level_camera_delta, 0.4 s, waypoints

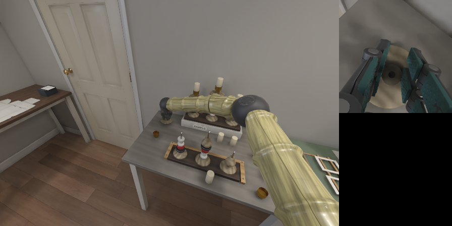R -24 638 861, -2 82 58, 100 0 4, 26. Base. Camera 695, 0 58 82, 100 0 0

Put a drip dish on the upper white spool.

R516441453500500500474 B500500500
